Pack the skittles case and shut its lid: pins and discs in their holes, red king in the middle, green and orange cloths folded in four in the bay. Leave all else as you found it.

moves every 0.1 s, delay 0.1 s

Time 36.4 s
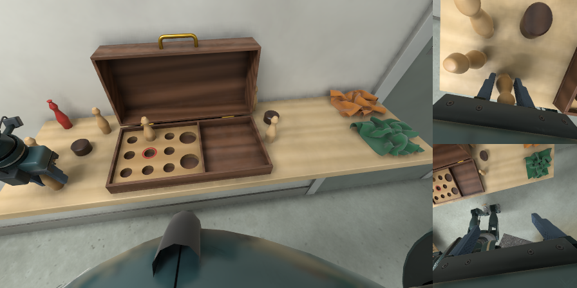C548 R576500316501600501599499514110e601476253 L396613317497599517599500514038e368552240 E492548

L500499500500500500496
L500499500500500500496
L500500501500500500496
L500500501500500500496
L500500500500500500496
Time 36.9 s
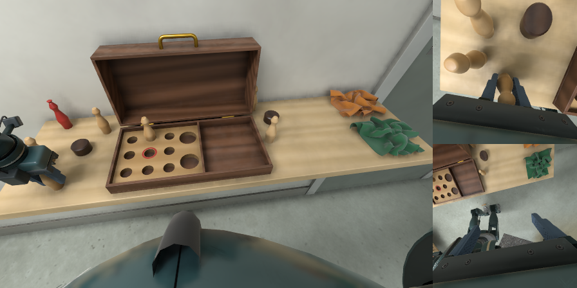C548 R576500316501600501599499514110e601476253 L396613317497599517599500514030e368552240 E492548

hold
L500500500500500500496
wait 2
L500495500
L500488500e499493500
L500480500
L500475500
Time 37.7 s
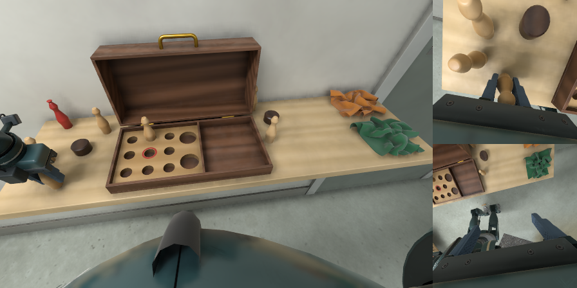C548 R576500316501600501599499514110e601476252 L396609317497599517599500514029e368550240 E492548

L502475501
L504477504
L512484511
L519490519
L525495524
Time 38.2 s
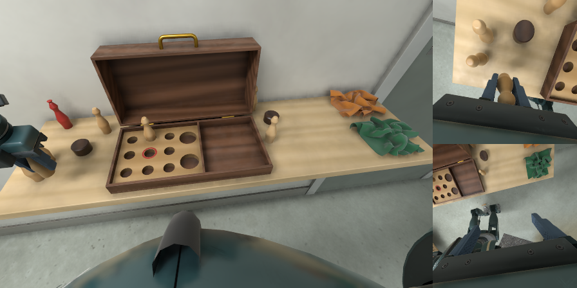C548 R576500316501600501599499514110e601476253 L399598320498599517599500514029e369550246 E492548

L527498526
L528500526
L529501526
L529500526
L528499526
